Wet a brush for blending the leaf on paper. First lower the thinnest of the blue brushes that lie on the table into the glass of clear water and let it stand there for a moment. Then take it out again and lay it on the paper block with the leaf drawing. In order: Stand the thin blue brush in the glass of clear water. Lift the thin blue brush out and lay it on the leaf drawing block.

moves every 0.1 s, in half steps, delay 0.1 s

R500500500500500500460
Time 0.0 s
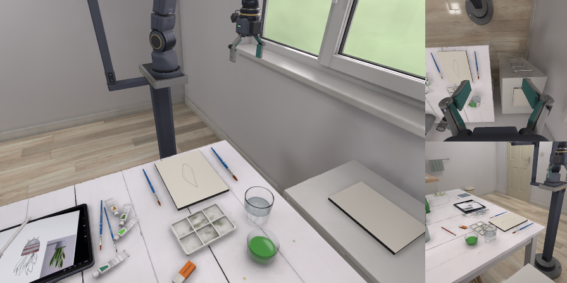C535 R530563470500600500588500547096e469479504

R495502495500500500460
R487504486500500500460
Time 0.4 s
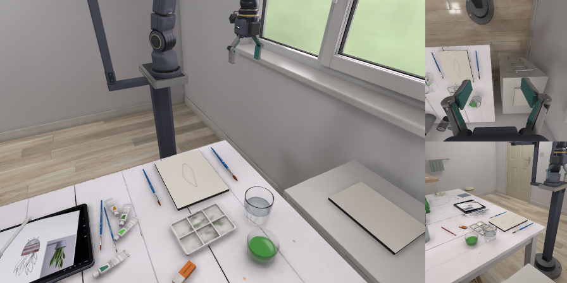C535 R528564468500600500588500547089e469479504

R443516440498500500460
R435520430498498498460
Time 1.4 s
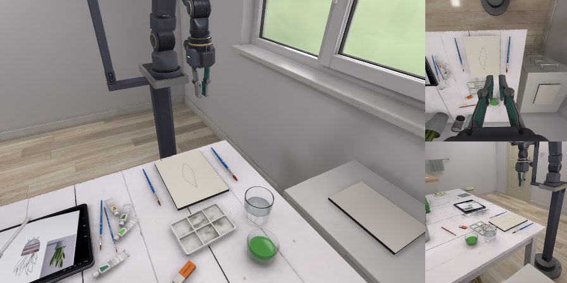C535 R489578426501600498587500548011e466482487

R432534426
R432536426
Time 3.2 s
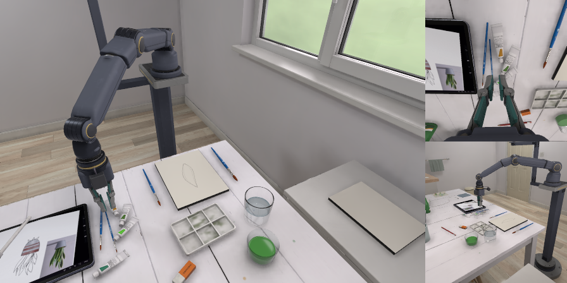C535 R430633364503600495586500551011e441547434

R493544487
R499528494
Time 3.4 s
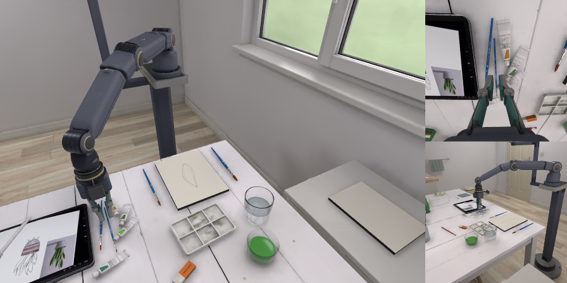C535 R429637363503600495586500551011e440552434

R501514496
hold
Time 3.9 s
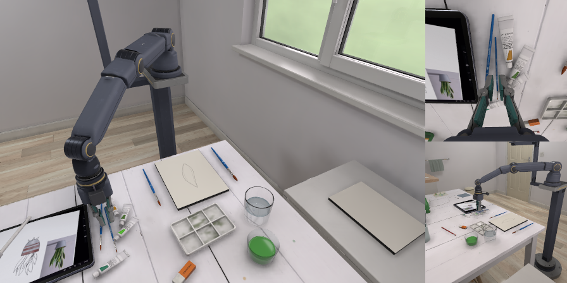C535 R429640362503600494586500551011e440556434

R500504500
R502508502
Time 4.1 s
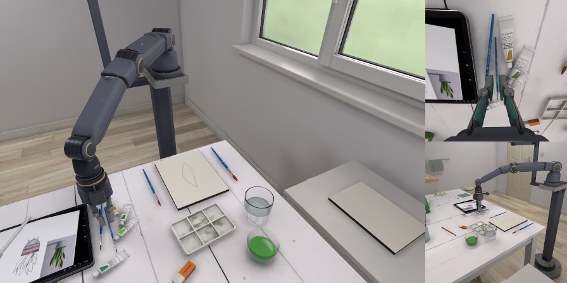C535 R429640362503600494586500551011e440557434

R502510502
R504510499
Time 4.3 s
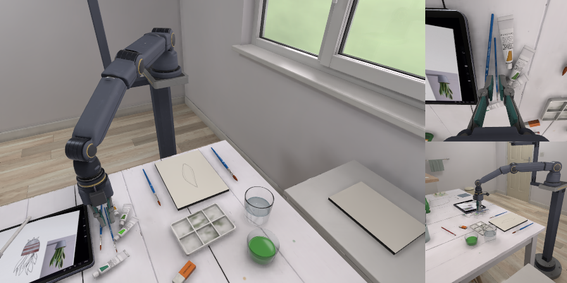C535 R429641362503600494586500551011e440557434

R502512500
R502512502
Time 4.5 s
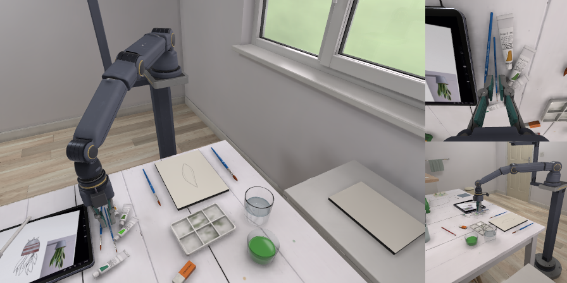C535 R429642362503600494586500551011e440558434

R500510502
R500510500
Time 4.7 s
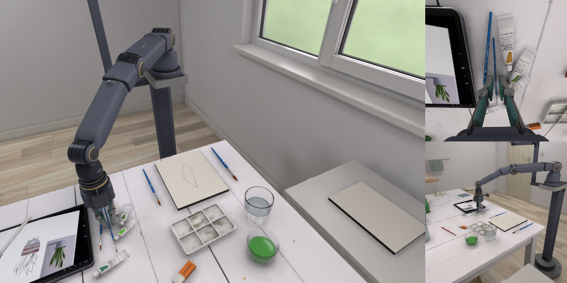C535 R429643362503600494586500551011e440559434

R500510500
R500510500
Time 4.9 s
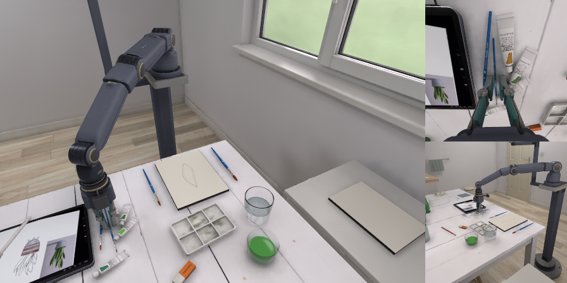C535 R429644362503600494586500551011e440560434

R500510500
R500508500
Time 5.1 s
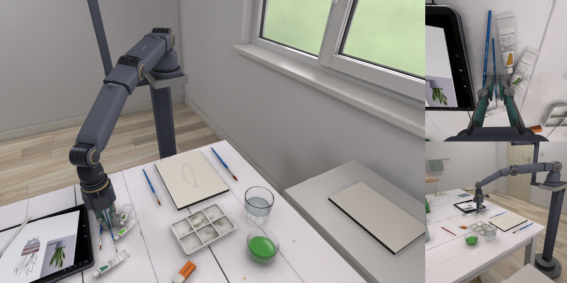C535 R429646362503600494586500551011e440562434

R500506498
R500510498
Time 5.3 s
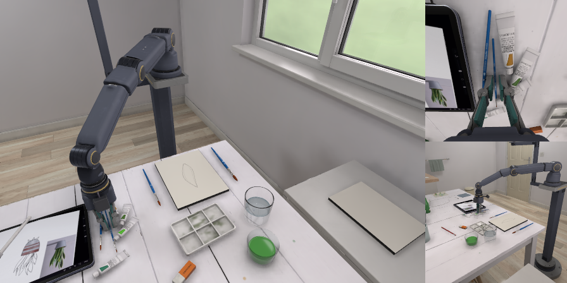C535 R429646362503600494586500551011e440562434

R500500500
hold
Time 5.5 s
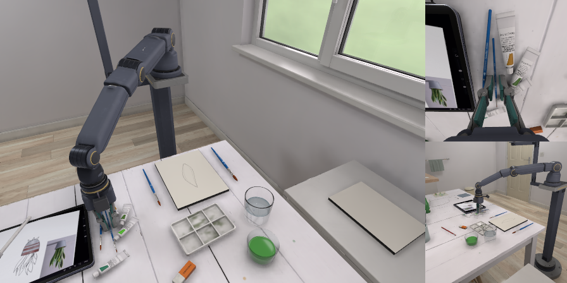C535 R429646362503600494586500551011e440562434

hold
hold
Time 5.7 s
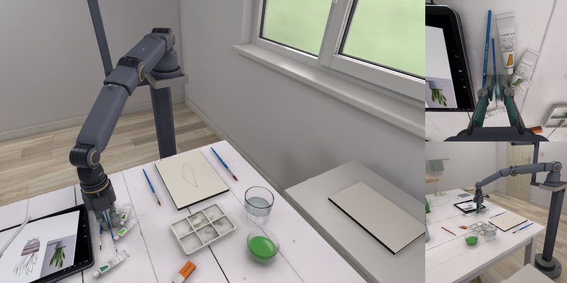C535 R429646362503600494586500551011e440562434

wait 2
R500504500
R500506500500500500489
hold
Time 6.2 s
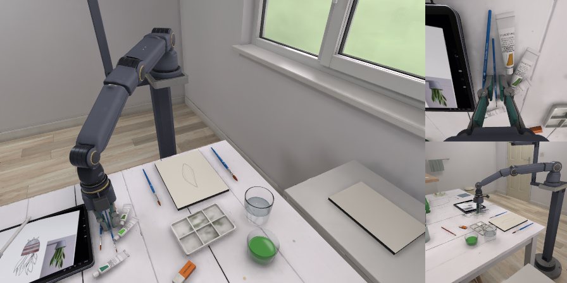C535 R429646362503600494586500551011e440562434

hold
hold
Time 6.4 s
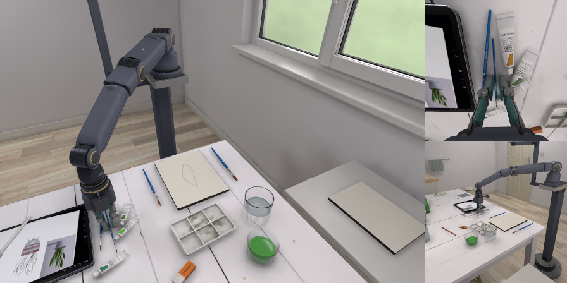C535 R429646362503600494586500551011e440562434

hold
hold
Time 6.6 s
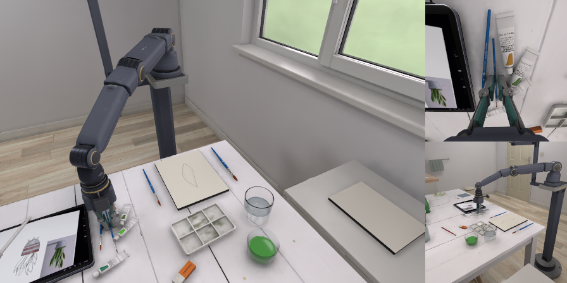C535 R430646362503600494586500551004e440562434

hold
hold
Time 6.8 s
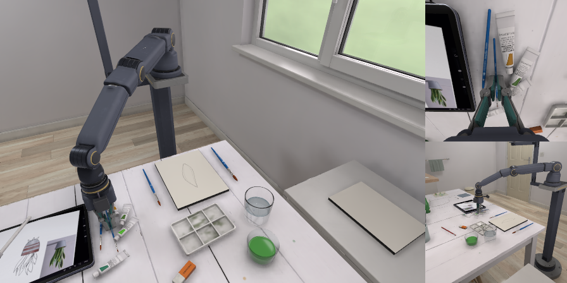C535 R430646362503600494586500551003e440562434

hold
hold
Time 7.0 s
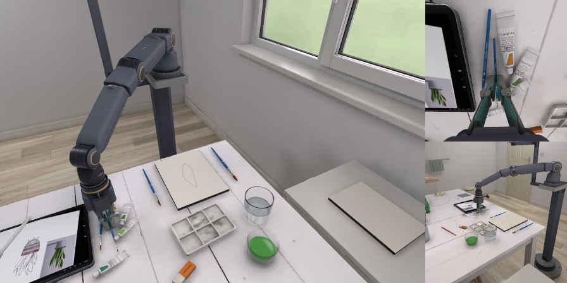C535 R429646362503600494586500551003e440562434

hold
R498500500
R498496500
R496494499
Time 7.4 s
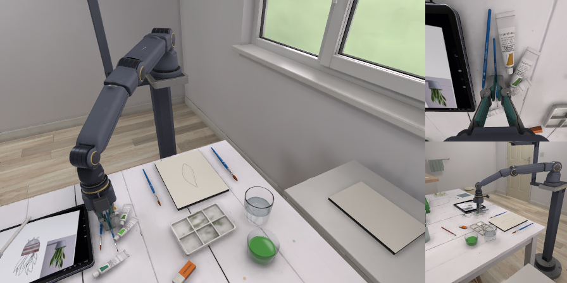C535 R429646362503600494586500551003e440562434

R495492497
R495488497
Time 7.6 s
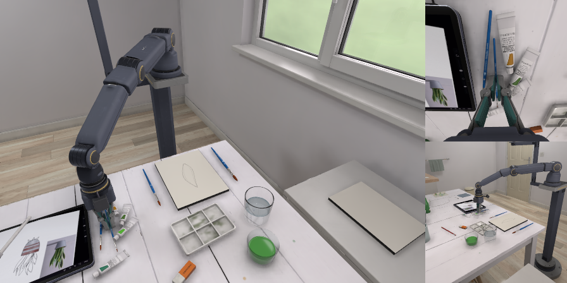C535 R429645362503600494586500551003e440562434

R495480497
R498468498
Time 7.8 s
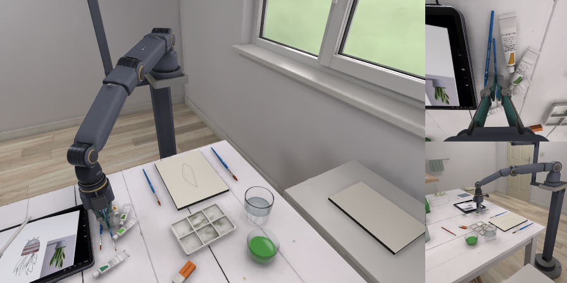C535 R428643362503600494586500551003e439561434

R500464500
R500478500
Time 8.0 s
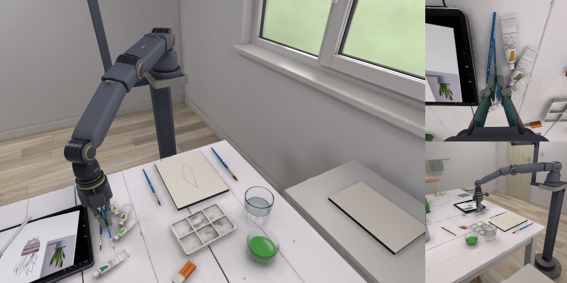C535 R428640362503600494586500551003e440556434

hold
hold
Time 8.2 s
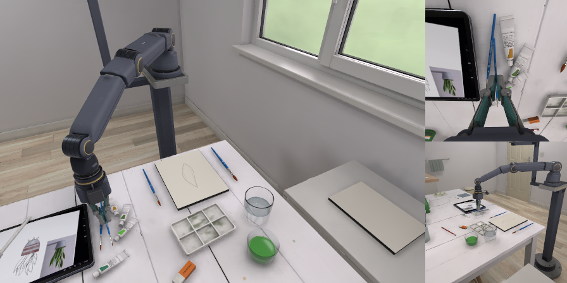C535 R428638362503600494586500551003e440556434

R500500500
R500498500
R502490502
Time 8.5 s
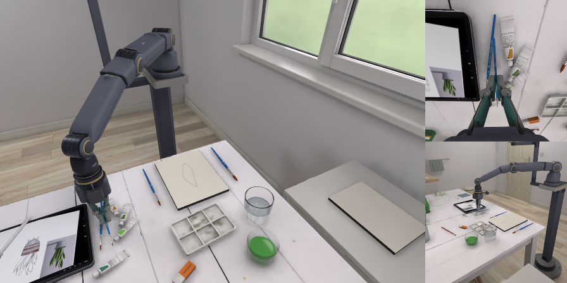C535 R428638362503600494586500551003e440556434

R505480503500498500500
R511464506502492502500
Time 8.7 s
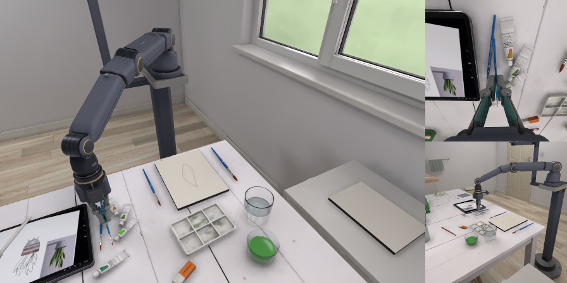C535 R428636362503600494586500551003e440553434

R518450509507484503500
R527446511509476506500
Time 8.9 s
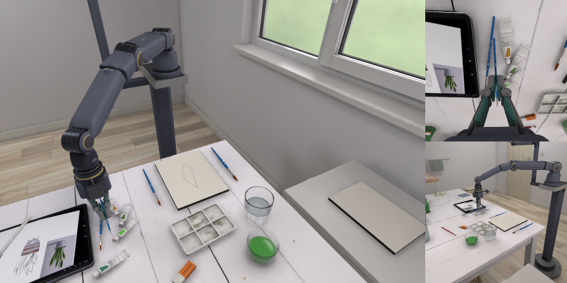C535 R430632363503600495584500555003e441548434

R533448512510472508500
R535452511512468510500
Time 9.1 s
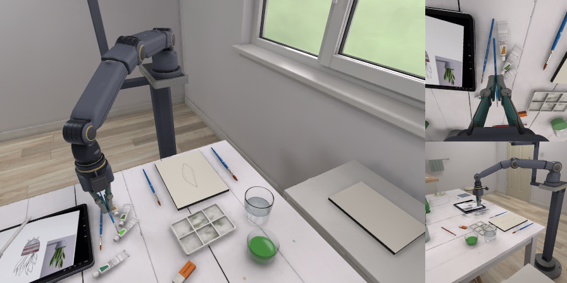C535 R432627363501600498579500561003e443546434

R535458511512468510500
R535464511510468510500
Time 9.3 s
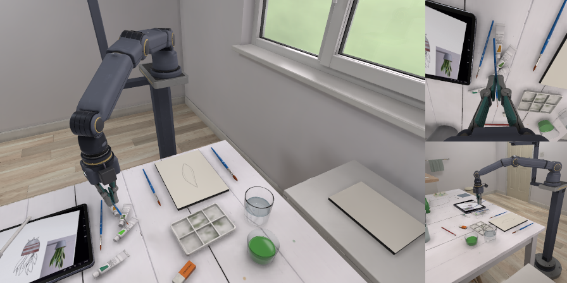C535 R437620365496600503569500572003e448543435

R535470509508466511500
R537472509509466513500
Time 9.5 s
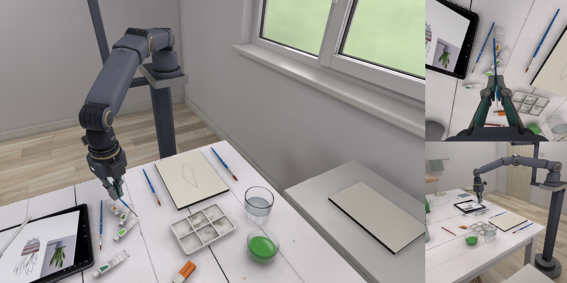C535 R440617366493600505562500578003e450541435

R537474509509468513500
R534476507507468513500
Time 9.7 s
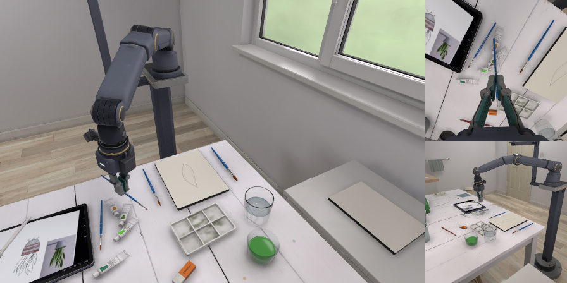C535 R445613367486599507548500588003e456539435

R534478507505468513500
R536478505505468513500
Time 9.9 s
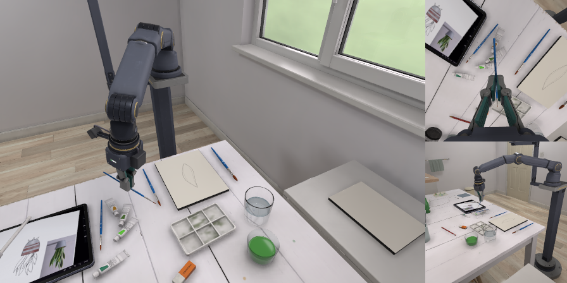C535 R449611368480598508537500593003e460537436

R538480505505468513500
R538480505503466514500
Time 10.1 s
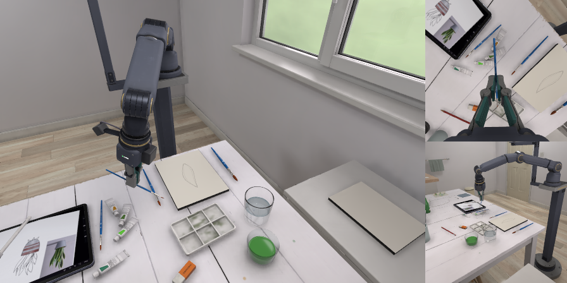C535 R452609368476597507528500596003e462536437

R538484505503466514500
R538484505501468514500
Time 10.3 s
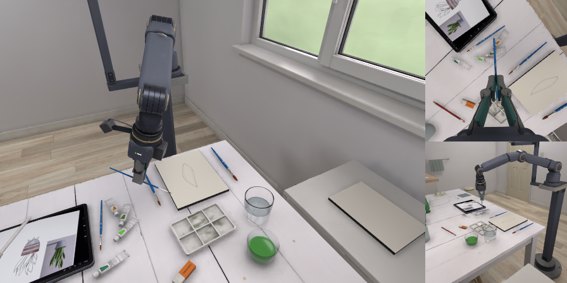C535 R456607369470595504515500599003e466534438

R538484505499468515500
R538484505499468515500
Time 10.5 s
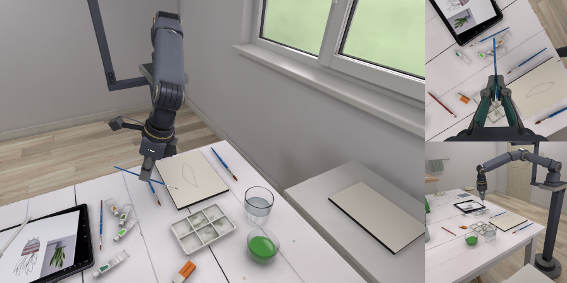C535 R460605369464593501502500600003e470531440

R539486502499468515500
R541486502497468515500
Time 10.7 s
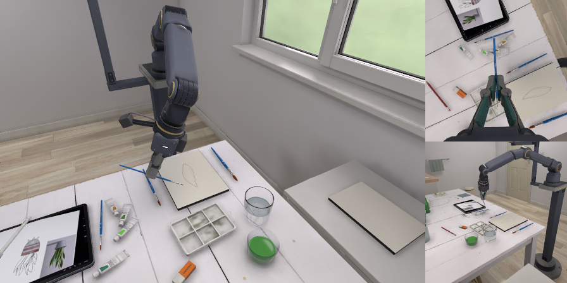C535 R465603370459591495489500599003e475529442

R541488502497468513500
R543488501497466513500
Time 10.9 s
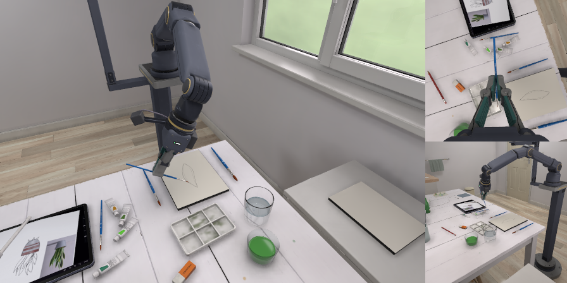C535 R469602370455589489477500597003e479526445

R543488501495466513500
R543488501493468514500
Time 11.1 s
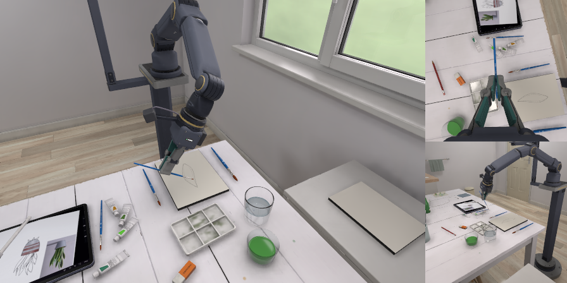C535 R474600370453586482464500593003e482524447

R545490501492468512500
R547490501492466512500
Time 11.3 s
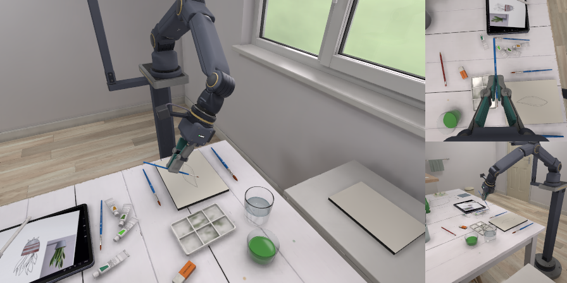C535 R479599370451583473453500588003e486522451

R547492499492466512500
R549492498492468510500
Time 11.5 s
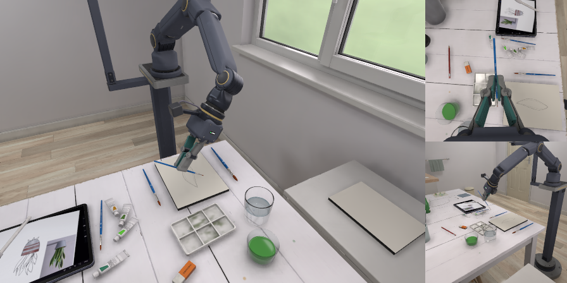C535 R484598370451580464442500581003e490520454

R551492498490468510500
R555494497490468510500
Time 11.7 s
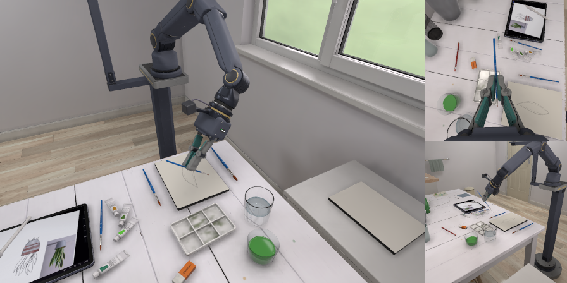C535 R489597370453576456432500573003e493518457

R556496497489466508500
R558498496487466507500
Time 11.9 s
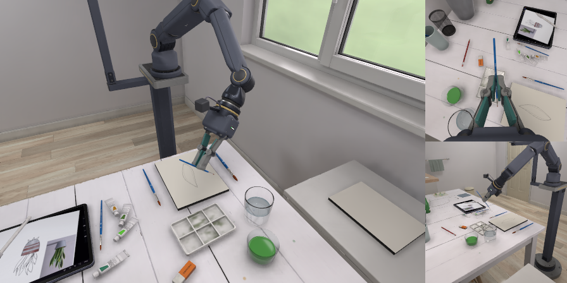C535 R497596370457572445421500561003e497517461

R564498495487468507500
R570500492487468507500
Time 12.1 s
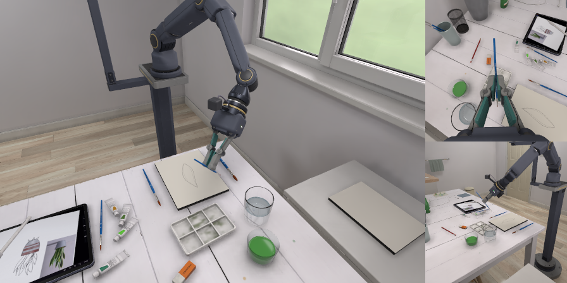C535 R504596369463568436414500550003e501518464

R575504489487468507500
R579508486489470504500
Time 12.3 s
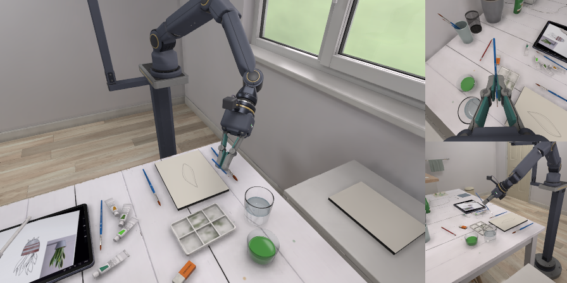C535 R512596368469564429408500540003e504520466

R579512486490474502500
R568512484492482502500
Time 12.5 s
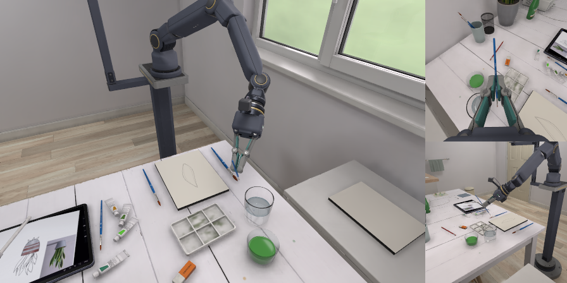C535 R521597366477560424404500529003e507524467

R554512485494490501500
R535510491
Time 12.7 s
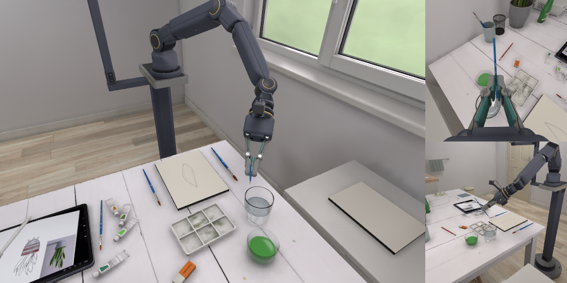C535 R526598365480558421403500525003e508526466

R519506494
R509504496
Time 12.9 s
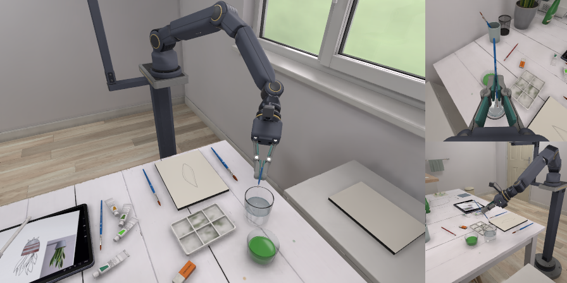C535 R531600364481557420403500523003e509530465

hold
hold
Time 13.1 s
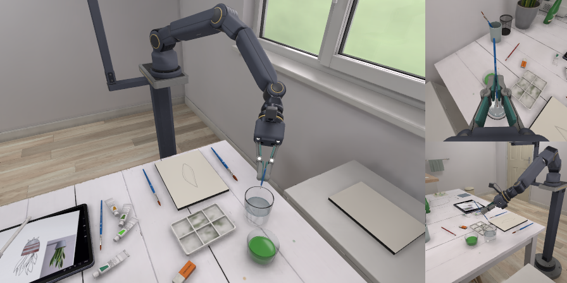C535 R532600364481557420403500523003e509531465

hold
R500506502
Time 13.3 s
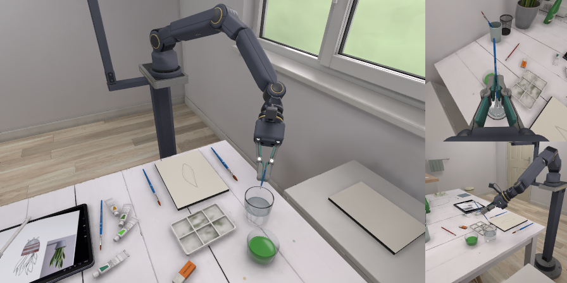C535 R532600364481557420403500523003e509531465

R501518504
R504534507
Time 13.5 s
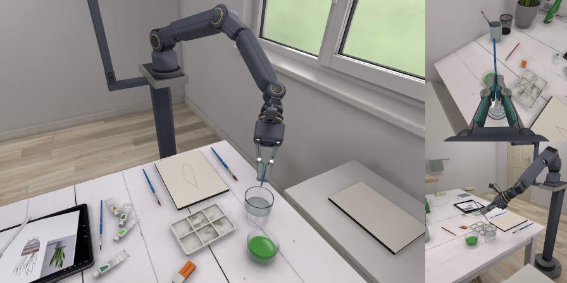C535 R532602364481557420403500523003e510532465

R504548511
R504556511
